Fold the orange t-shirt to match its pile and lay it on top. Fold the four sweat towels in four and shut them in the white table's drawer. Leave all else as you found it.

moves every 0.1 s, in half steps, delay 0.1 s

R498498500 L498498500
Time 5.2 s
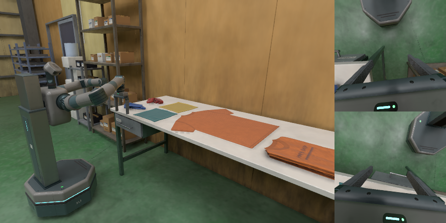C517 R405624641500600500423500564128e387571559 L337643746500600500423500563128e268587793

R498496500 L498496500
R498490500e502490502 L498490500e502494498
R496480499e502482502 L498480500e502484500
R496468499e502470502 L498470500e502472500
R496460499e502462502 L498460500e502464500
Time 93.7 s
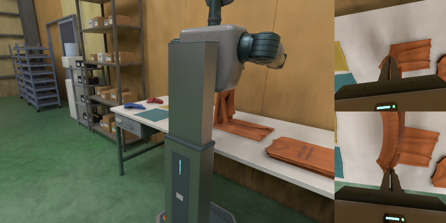C517 R589570594500600500570500429005e662516554 L629569633500600500570500428005e548485653

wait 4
R511502486e518484490 L511502486
R523508474e534472480 L523508474
R535514462e544480470 L534516460
R542520455e545502463 L541520456
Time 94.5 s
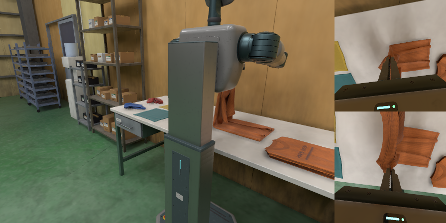C517 R590570593500600500570500429005e664514553 L630570632500600500570500428005e550486653

R542526452e547516459 L544526453
R542532455 L542530455
R539536457 L538536456
R535540459501500501500 L537540457501500501500
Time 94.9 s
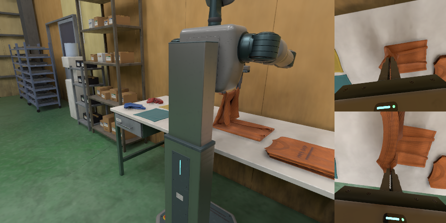C517 R597575585500600501570501429005e672515546 L637574625500600500570501428005e558488650

R534542460 L537542460
R535544462503500503500 L535542462504500501500
R537546460 L534544463504500501500
R535546462503500503500 L534544463504500501500e556528469
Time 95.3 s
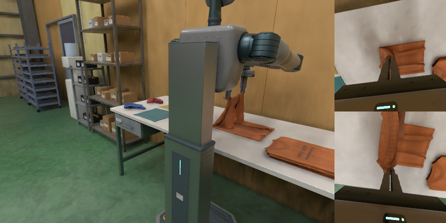C517 R603582579499600501570502429005e678520538 L643582619499600501570502429005e567493646

R534546463503500503500 L534546463503500503500
R531548463503500503500 L531548463503500503500
R532546465503500503500 L532546465504500501500
R532546465503500503500 L532546465504500501500
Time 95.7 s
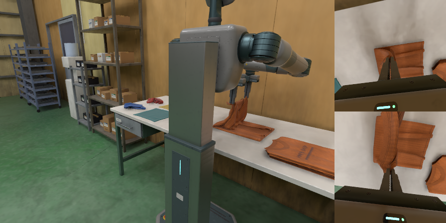C517 R610591572497600503570505429005e686527527 L650591612496600503570505429005e578499640

R534546463503500503500 L534546463504500501500
R532546462503500503500e528540429 L534544463
R532544462503500503500e525542426 L532544462503500503500
R532544462503500503500 L534542463
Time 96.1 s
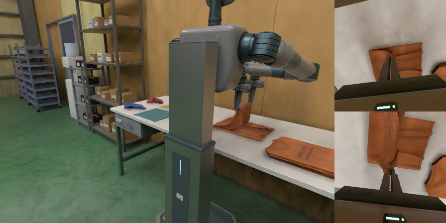C517 R615598567495600505570507429005e689532518 L655598607495600505570507429005e584503635

R534544463503502503500 L534544460503502503500
R534544463503500503500 L535542462504502501500e548532449
R534544463504500501500 L534542463504500501500e548532446
R534544463504500501500 L534542463504500501500e548532443
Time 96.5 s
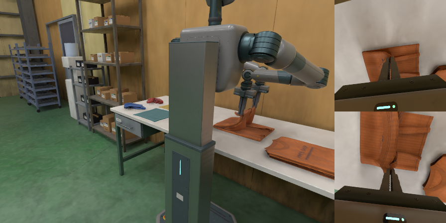C517 R622607560493600506569509429005e694538503 L662607599493600507569510428005e594510625

R534544463503500503500 L532544465
R532546465503500503500 L532546465504500501500
R531546466504500504500 L531546466504500501500
R530546467 L530546467
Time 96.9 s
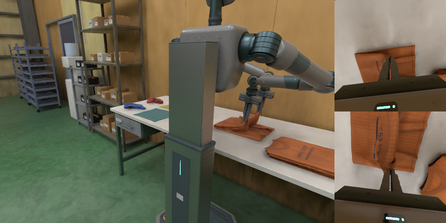C517 R628614555492599508570512429005e696541494 L667614594492599508569512429005e600515618

R530548467504500504500 L528548469503500503500
R528550469e507508439 L527550470504500501500
R527552470503500503500e504508442 L527552470504500501500
R524552473504500501500e501510448 L525552472504500501500
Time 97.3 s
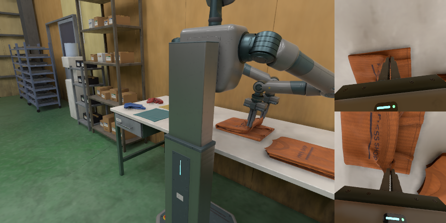C517 R633623549490599510569515429005e698543482 L673622589490599510569514429005e605522607

R521548476504500501500e500510452 L521546476
R517538480 L515536482504500501500
R508524489501500501500 L508522489
hold
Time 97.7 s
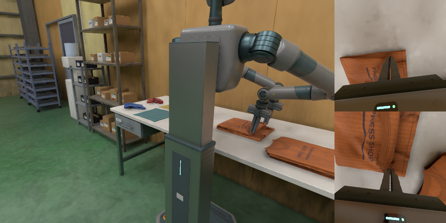C517 R638632545488599512569517430005e698545473 L678631584488599512569517430005e610530594

hold
R497498500
hold
hold
